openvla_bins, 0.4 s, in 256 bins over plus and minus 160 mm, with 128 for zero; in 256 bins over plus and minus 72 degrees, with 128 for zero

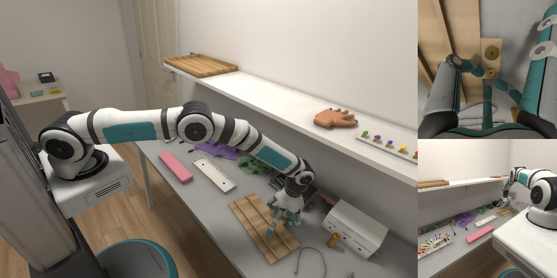R 305 319 819, -4 82 57, 90 28 -34, 30, tips 0 -23 133, 113 -37 129, 13 19 133, -13 19 133, -112 -36 130. Base. Camera 745, 4 -82 -57

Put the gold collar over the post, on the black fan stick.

132 136 139 128 128 128 47 128 128 128 128 128 128 128 128 128 128 128 128 128 128 128 128 128 128
